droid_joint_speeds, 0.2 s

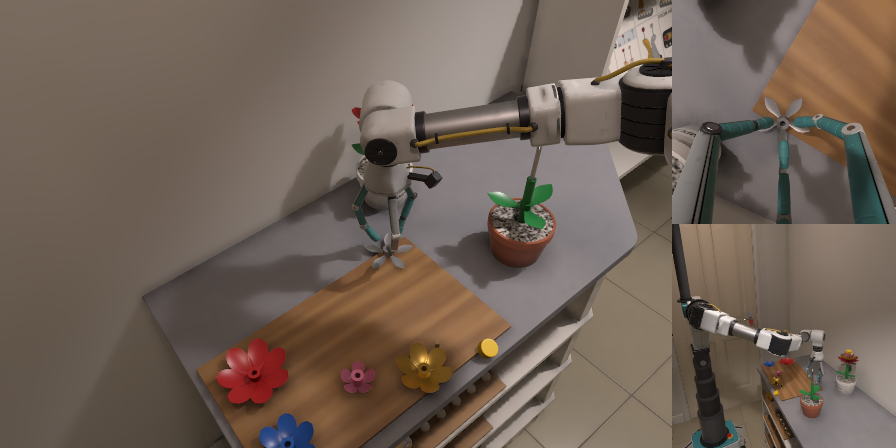R joints 69 44 -84 83 76 -79 -48, 636 -309 834, 0 0 -100, 6 100 0, 33, tips 0 -23 200, 20 11 199, -20 12 200. Torso joints 421. Base. Camera 153 191 1593, 55 -43 -71, -68 -73 -8

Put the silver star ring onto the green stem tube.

[0.00, -0.01, 0.00, -0.02, 0.00, 0.01, -0.01, 0.81, 0.000, 0.000, 0.000, 0.000, 0.000, 0.000, 0.000, 0.000, 0.000, 0.000, 0.000, 0.000, 0.00]
